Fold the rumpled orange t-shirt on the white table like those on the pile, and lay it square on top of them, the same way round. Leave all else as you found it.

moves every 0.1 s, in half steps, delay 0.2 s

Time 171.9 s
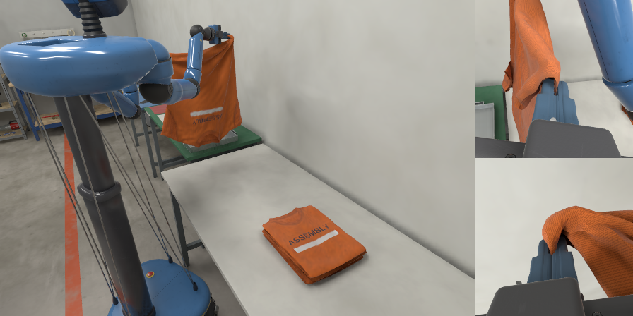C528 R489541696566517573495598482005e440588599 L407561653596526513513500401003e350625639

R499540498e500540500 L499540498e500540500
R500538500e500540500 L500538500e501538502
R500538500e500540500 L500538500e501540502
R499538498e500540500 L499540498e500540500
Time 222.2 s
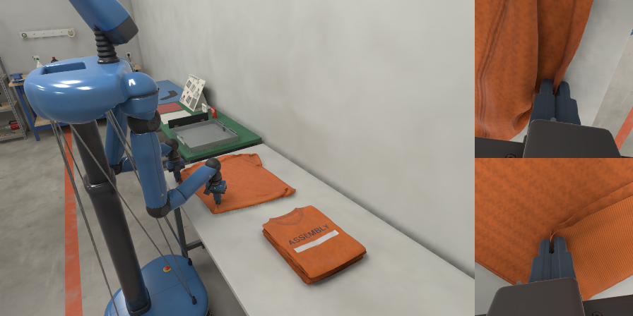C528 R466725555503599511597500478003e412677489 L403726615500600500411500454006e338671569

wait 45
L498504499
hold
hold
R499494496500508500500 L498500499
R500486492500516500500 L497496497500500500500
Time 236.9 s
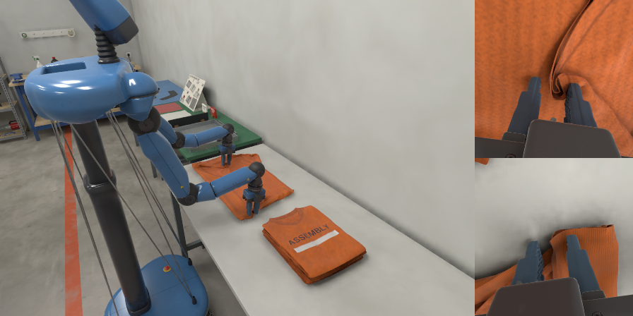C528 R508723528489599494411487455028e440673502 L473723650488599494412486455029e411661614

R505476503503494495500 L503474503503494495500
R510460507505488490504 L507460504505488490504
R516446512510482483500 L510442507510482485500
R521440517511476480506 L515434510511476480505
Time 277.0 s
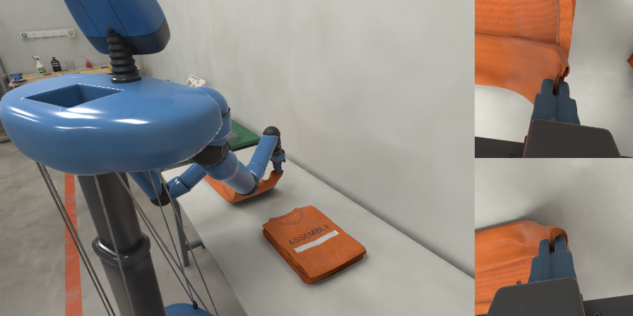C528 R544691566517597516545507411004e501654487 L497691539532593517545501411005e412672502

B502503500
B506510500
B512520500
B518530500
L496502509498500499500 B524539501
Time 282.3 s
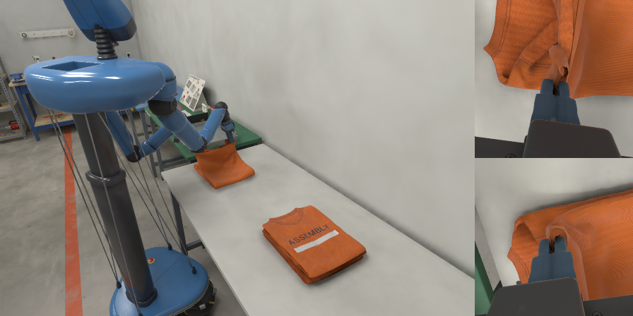C528 R484691666521598506545496411004e442658593 L437691639535593509545492411005e351674608

hold
hold
hold
hold
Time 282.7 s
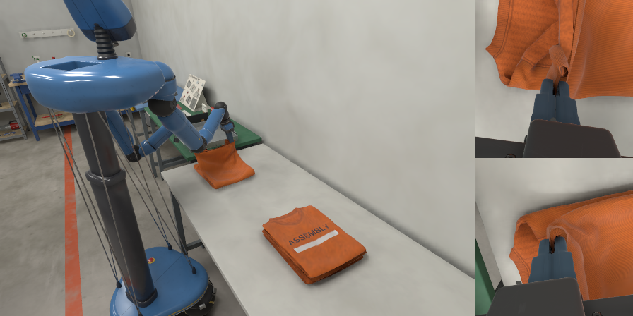C528 R484691667521598505545495411004e442658593 L436691640535593509545492411005e350675608

hold
R497508505499500498500 L497508505
R494518508 L495518510498500501500
R493528510499500496500 L492528515496500501500
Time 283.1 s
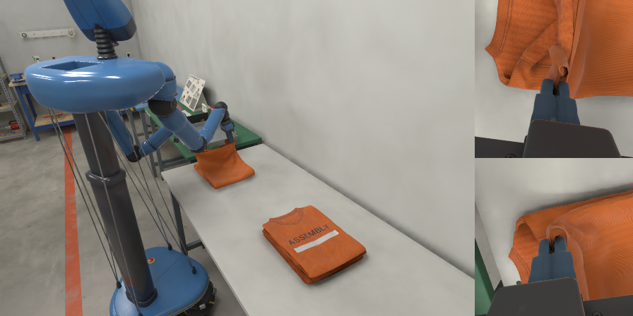C528 R484691667521598505545495411004e442658593 L436691640535593509545492411005e351674608

R492536515498500494500 L491536519
R490540517498500494500 L490542517496500501500
R492542515498500494500 L492542517496500499500
R493542512498500494500 L492542515496500499500
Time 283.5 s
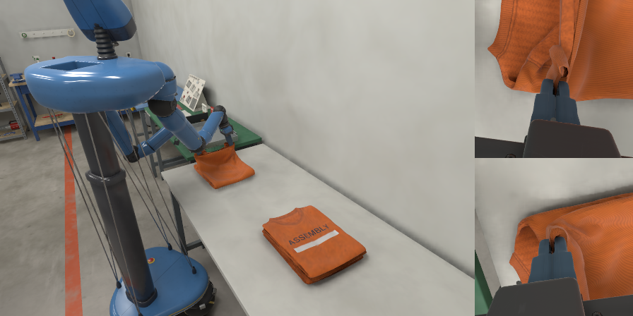C528 R482698669524597504545493411004e440658594 L435698643535594507545490411005e348675608

R495542510498498494500 L493544512496500501500
R496544507498498494500 L495544510
R496544507497500497500 L495544510498502501500
R496544507 L494544508
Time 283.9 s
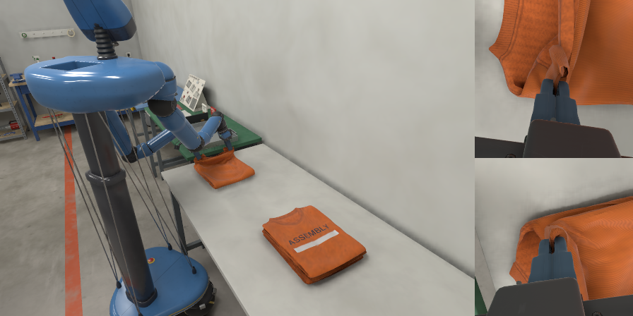C528 R481708672528596503545489411004e438658595 L433708647534594504545488412005e346676608

R496542507499500496500 L496544507498500501500
R497536503 L497536505
R498524501 L499524502
R500512500 L498512501
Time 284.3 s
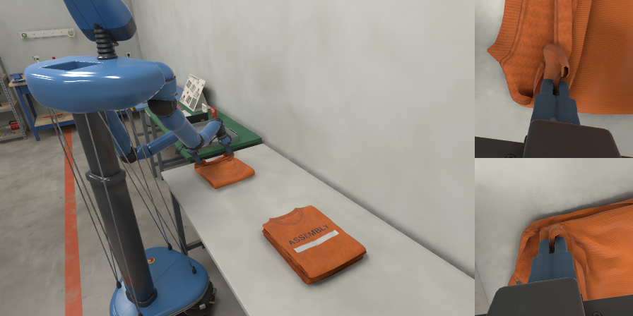C528 R480718674530595501544487411004e438656597 L432718648533594502544487411005e344676608

hold
hold
hold
L500500500498500501500
hold
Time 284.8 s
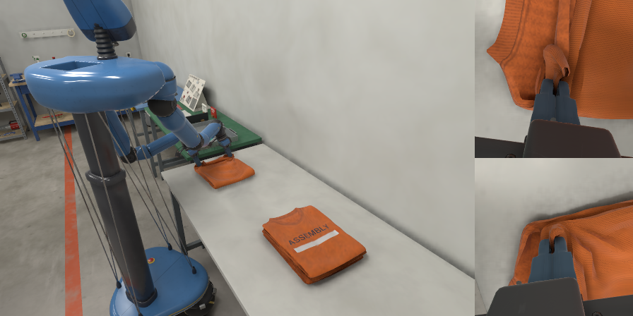C528 R480720674530595501544487411004e438656598 L432720649534594503544487411005e344676608

hold
hold
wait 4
R497500505498500499500 L497500505
R493500512 L495498510
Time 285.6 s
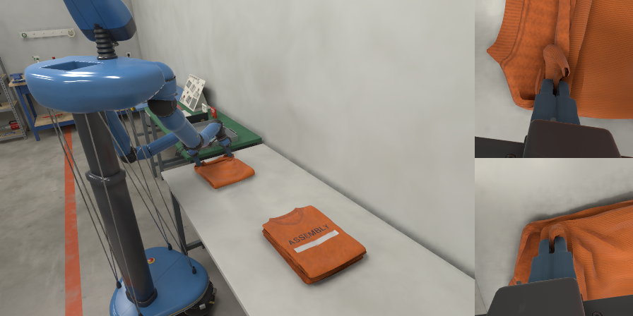C528 R480720674530595501544487411004e438656598 L432720649533594502544486411005e344676608

R492498517 L494498514
R494498514500500500540 L496498514500500500540
R495498510500500500540 L496498509498500501540
R496496507500500500540 L495496505500500500540
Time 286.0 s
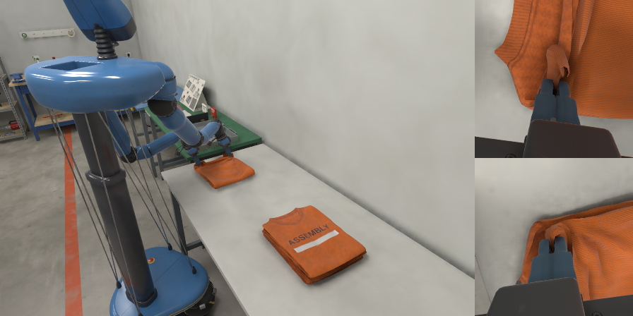C528 R479720676531595500544486412004e438654600 L431720651533594502544486411005e344676609

R497494505500500500540 L495494505500500500540
R497492505500500500540 L497492505500500500540
R495488505500500500532 L497490505500500500536
R495486505 L497488505
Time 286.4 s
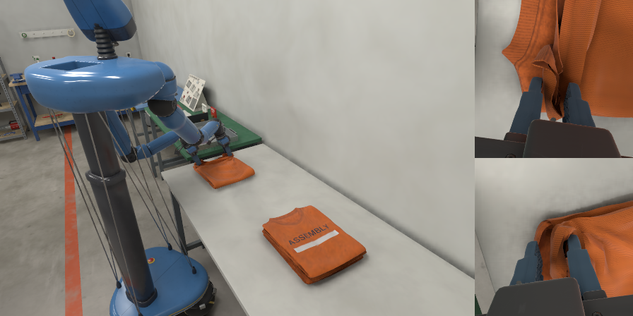C528 R478719678531595500544486411037e437652602 L430719653533594501544486412034e344676609

R497484505 L497484505
R498480507 L497480505
R498478507 L497478505
R497478505 L497478505
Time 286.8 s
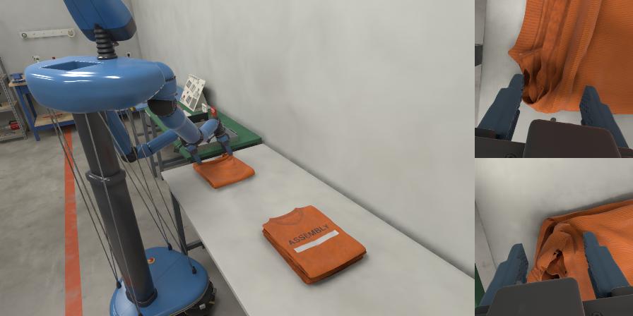C528 R477716679531595500544486411062e437652603 L430716654533594501544486412063e344676610

R499486502 L499486504
hold
hold
R500508500498500501500 L501506502498500501500
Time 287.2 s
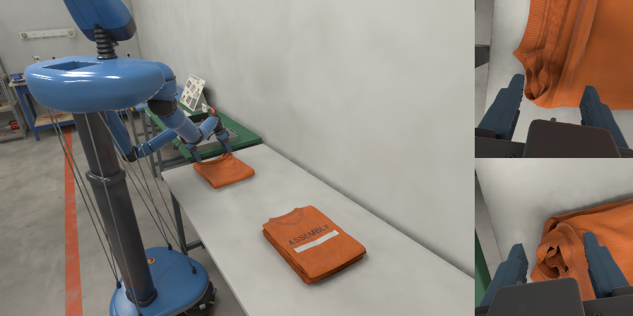C528 R477713680531595500544486411062e437651604 L429712655533594501544486412063e345675610

R501516502498500501496 L502516506496500501495
R500526506496500499500 L502526508494500502500
R500534506494500500500 L502534506493500504500
R501536504 L501538504
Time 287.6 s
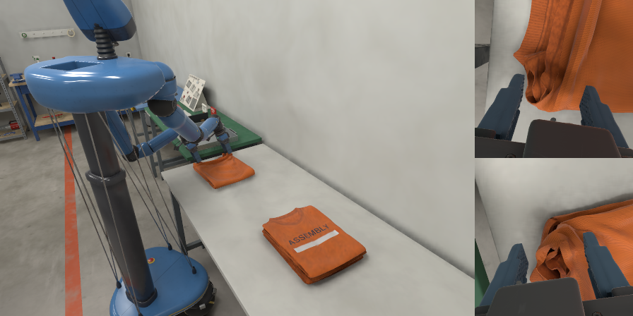C528 R477715681531595499544484412062e437650605 L430715656533595500545484412063e346675611

R502536499 L500538500
R501530496 L499530496
R499520496 L501520496
R499510498 L501510498
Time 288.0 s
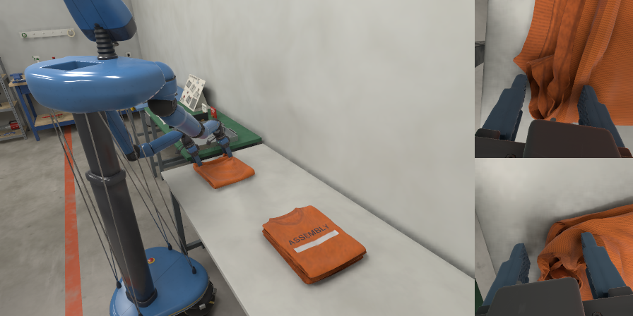C528 R477723681531595496544482412058e439644610 L430723656531595497545483412058e347675612

hold
hold
hold
R499504498500500500477 L500502500498500501490
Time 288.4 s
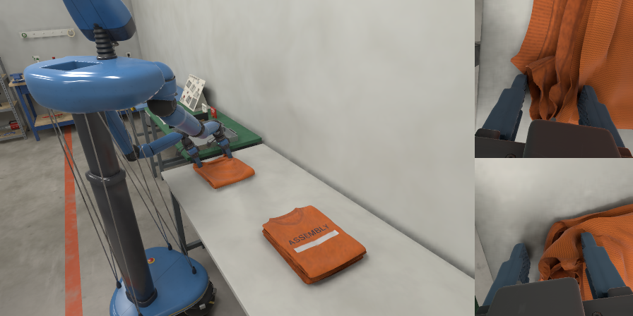C528 R477725681531595497544482412057e439643610 L430725656531595497545483412057e346675612

L500502500498500501490
L500502500500500500490
hold
L500502500500500500490
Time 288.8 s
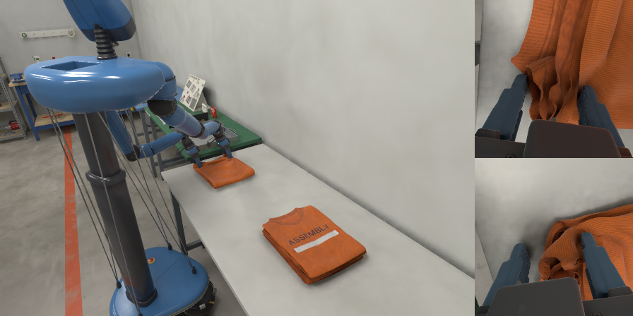C528 R477725681531595497544483412057e439644610 L430725656531595497545483412052e347675612

L500502500500500500490
R501502502 L500502500500500500490
hold
L499500502500500500497
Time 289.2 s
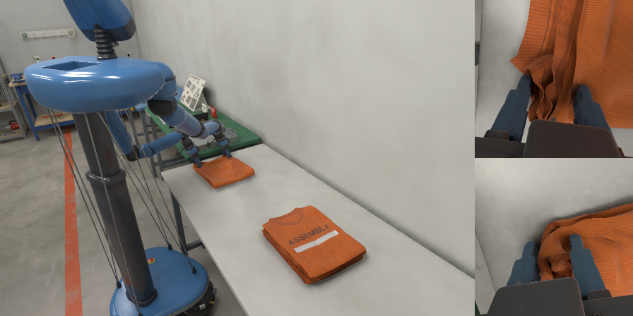C528 R477725681531595496544482412035e439643610 L430725656531595497545483412042e346675612

hold
hold
L500502500
hold
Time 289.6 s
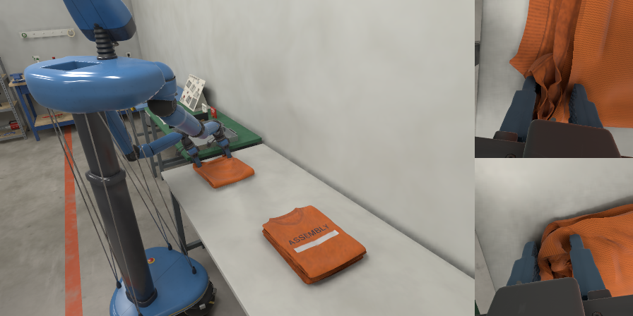C528 R477725681531595496544482412035e439643610 L430725656531595497545482412038e346675612

hold
R500502500501498502490 L501502502500500500490
R500502500501498502490 L501502502500500500490
R501502502500500500490 L500502500501500502490
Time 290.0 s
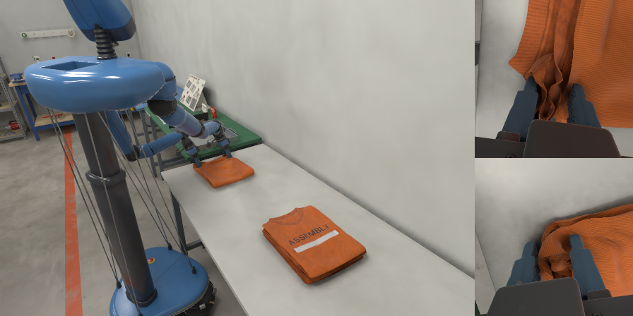C528 R477725681531595496544482412035e439643610 L430725656531595497545482412029e346675612

R501502502 L500502500501500502490
R501502502500500500490 L501504502500500500492
R500504500502500499490 L501504502500500500492
R500504500502500499492 L500502500500500500492
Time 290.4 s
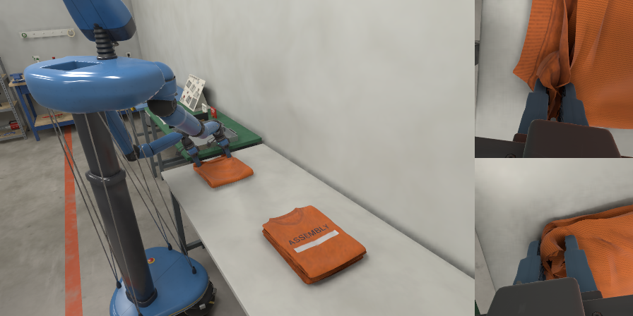C528 R477725681531595496545482412019e439643611 L430725656531595497545482412017e347675612

R500504500501500502492 L500502500
R500506500501500502495 L501504502501500502493
R500506500500500500495 L501506502501500502495
L500506500500500500495
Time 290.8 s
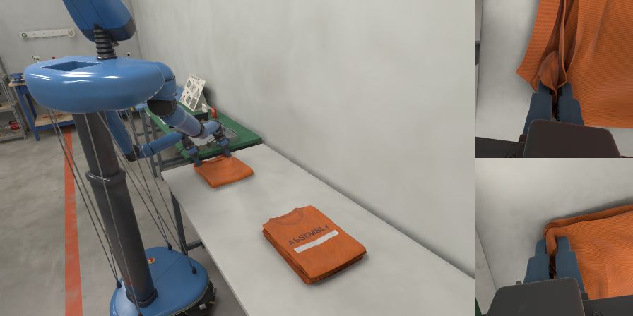C528 R477724681531595497544482412008e439643610 L430725656531595497545482412011e346675612

L500504500500500500495
hold
hold
hold
hold
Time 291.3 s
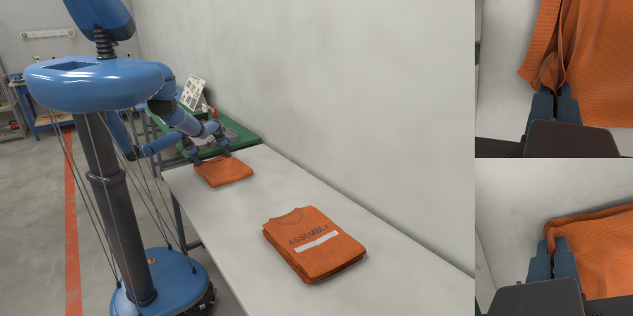C528 R477724681531595496544482412008e439643610 L430724656531595497545482412008e346675612

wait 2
R501494498 L499494498
R503480495 L501478496502500501500
R504468493502500501500 L502466493
R504458491505500503500 L503458489504500501500
R503454489505500503500 L505454488505500503500
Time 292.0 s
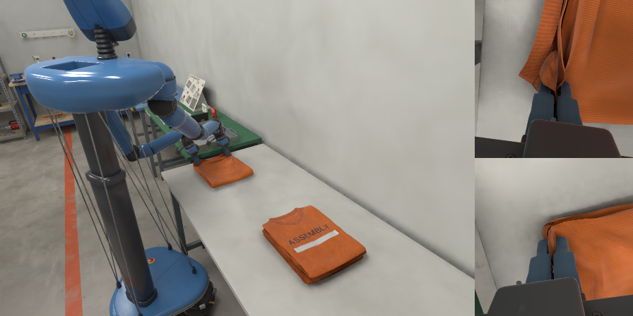C528 R477721680531595497545482412007e438646608 L430721655531595498545483412008e346675612

R503454489505500503500 L503454489
R502464491 L502462491503502503500
R501476496502500501500 L503476495
R501488498 L502488499
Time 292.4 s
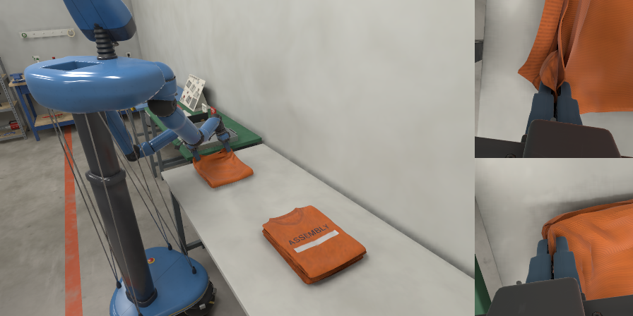C528 R478712678529596501545487412007e438652602 L431712653529596500545486412008e347675611

hold
R500498500
hold
hold
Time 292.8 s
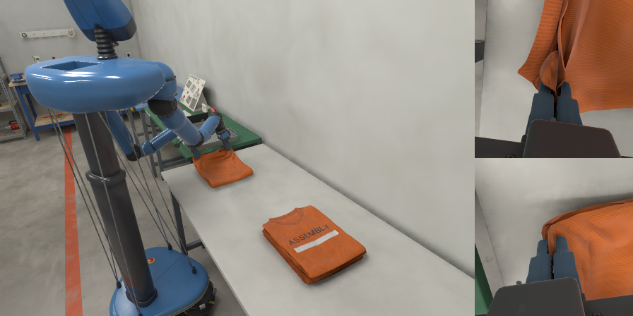C528 R478710677528596501545488412007e438654600 L431709652529596501545487411008e348675612

hold
hold
R501500502
hold
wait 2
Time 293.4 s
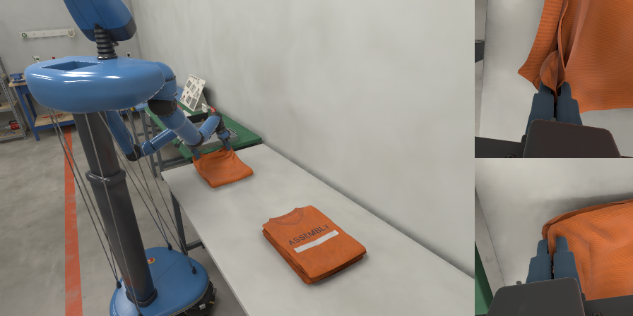C528 R478709678528596501545488412007e438653600 L431709652529596501545487411008e348675612

hold
R502492499502502501500 L502492501502500501500
R506486498504502501500 L505486503505502503500
R512478497507502502500 L509478504507504502500
R518472497509504504500 L512472505509504504500
R522464496510506505500 L514462506514504504500
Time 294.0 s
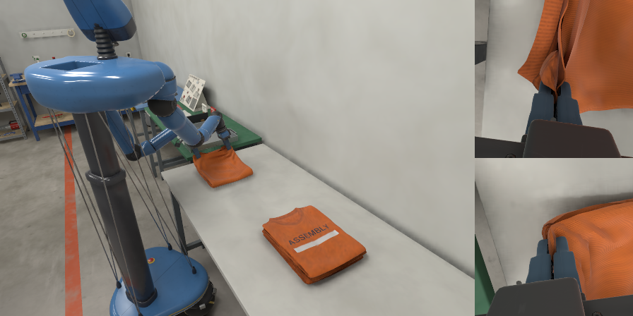C528 R479708678528596502544489411007e438654600 L432708653528596502544489411008e349674612

R522460496512508507500 L517458508514506506500
R524456497514508506500 L517456510514508506500
R524456495514506506500 L517456510514508506500
R524456495514506506500 L517456510514506506500
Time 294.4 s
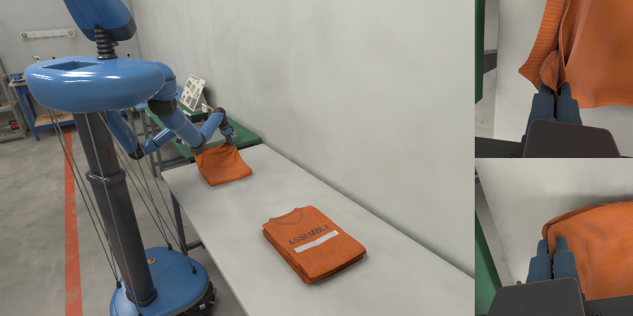C528 R483700677524597509541498409007e441655597 L435700654525596510541499409008e354673613

R524458495514508506500 L517458510514506506500
R526458495512510505500 L520456511514508506500
R526458495511510503500 L520458511514510504500
R524458495511510503500 L518460512515512502500
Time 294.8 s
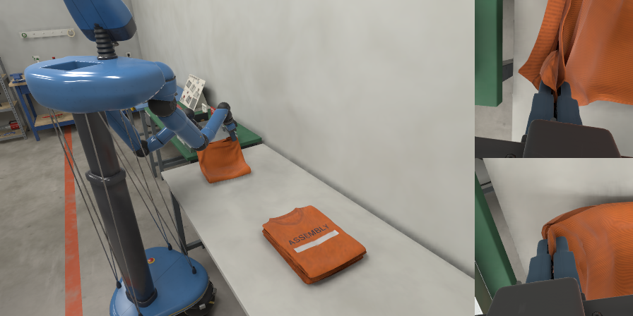C528 R489691676521596519535510407007e444656595 L439691656521596519536511407008e361670615

R524458495511510503500 L518458512515512502500
R524458495511510503500 L518458512513510502500
R523458493511510503500 L516458514513510502500
R525456493511512503500 L517458516513510502500
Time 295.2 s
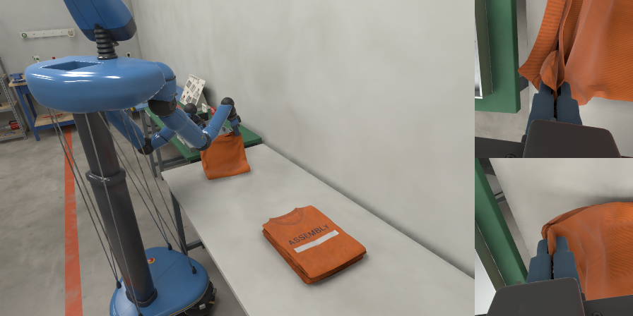C528 R494682675520595525528519406007e448655594 L443682659521594528528522406008e367667616

R524456495511512503500 L520456513513512502500
R526454495511510503500 L520454513513512502500
R525454493511510503500 L518452513513510502500
R525450493511512501500 L521450515515510500500
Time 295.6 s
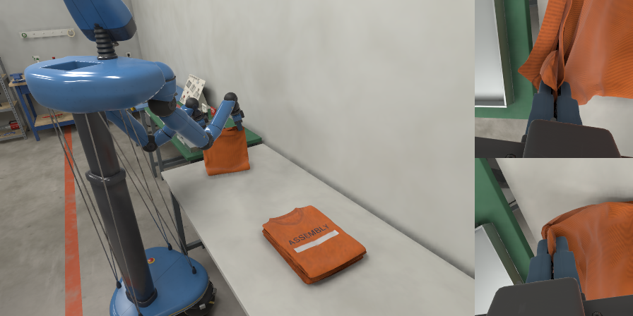C528 R500672673520593532519528406007e451654594 L447672662522591535520531407008e373664617

R526448495511512501500 L523448514515510500500
R524446495513510501500 L523446514515510502500
R523448493511510501500 L520446513513512502500
R524446495511510501500 L520446513513512501500
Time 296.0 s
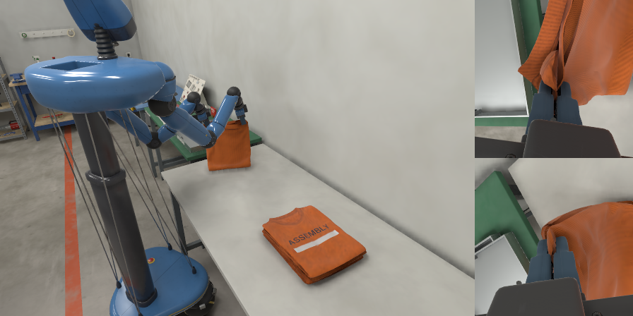C528 R505661672522590538511536407007e455652594 L452661665524587542512541409008e379660618

R522444496511510501500 L520446513513510501500
R520444496511510501500 L518444512513508501500
R518444497508508500500 L518442512512508499500
R518444497506506500500 L518442512512508499500
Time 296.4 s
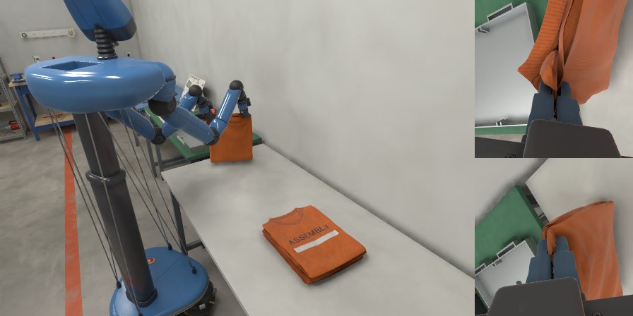C528 R510649671524587543504544410007e459649595 L457650668527583549504550413008e385655620

R516444498506506500500 L515444510510506499500
R514450498506506500500 L513452509510506499500
R510460499506506498500 L510460507508506500500
R506470500504504499500 L507468504506504500500
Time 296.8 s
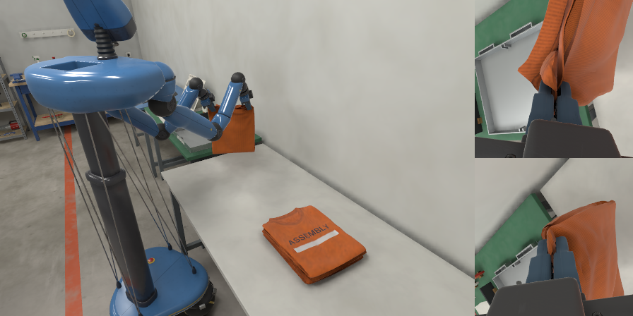C528 R514637670526584547499549413007e464643597 L461637671531579554500556417008e391649621

R502478501 L503478503504502499500
R502486499502502499500 L501488502502502499500
hold
hold
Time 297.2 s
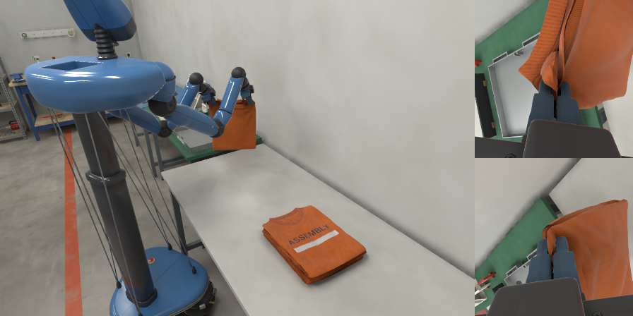C528 R516630670528583548497551414007e466640599 L463630672533576556497560420008e394646622

hold
hold
hold
hold
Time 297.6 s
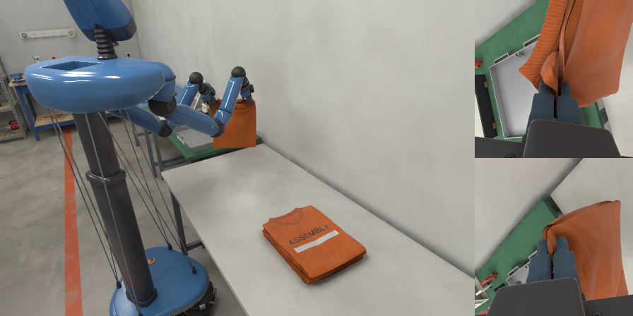C528 R516630670528583549496552414007e466640599 L463630672533576556497560420008e394646622

hold
hold
hold
hold
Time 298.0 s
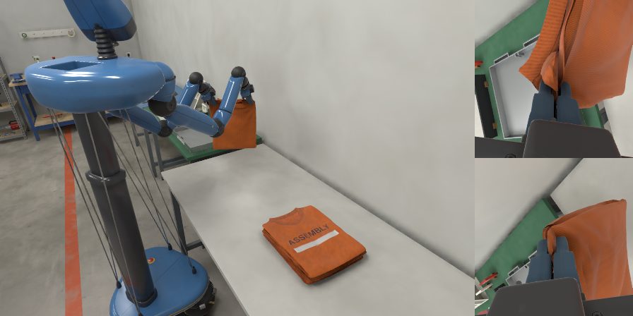C528 R516630670528583549496552414007e466640599 L463630672533576556497560420008e394646622

hold
hold
hold
hold
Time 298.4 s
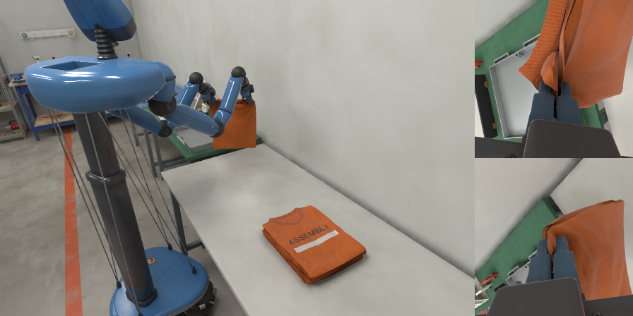C528 R516630670528583549496552414007e466640599 L463630672533576556497560420008e394646622

hold
B500499498
B499497490
B497493478
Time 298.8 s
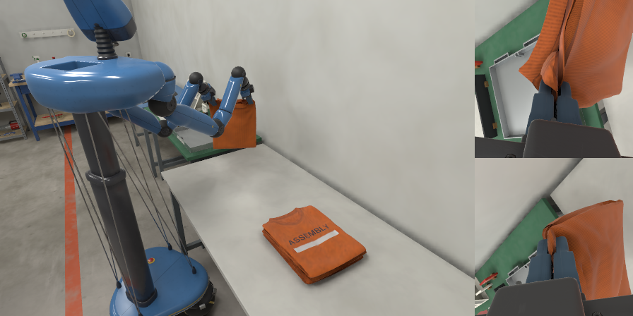C528 R516630670528583549496552414007e466640599 L463630672533576556497560420008e394646622

B495488466
B493484455
B491481445
B489479438
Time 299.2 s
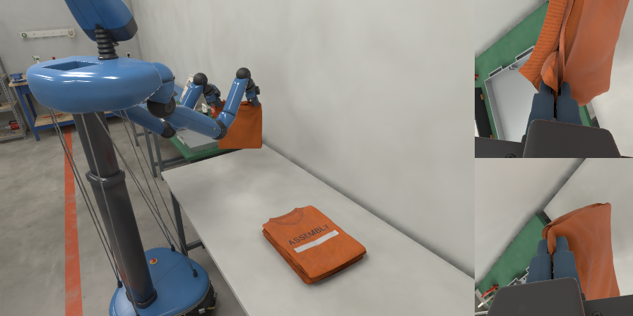C528 R527630655532583546490551415007e470640590 L474630661538576553491560421008e400646618

B489477432
B488476427
B488476425
B487475424
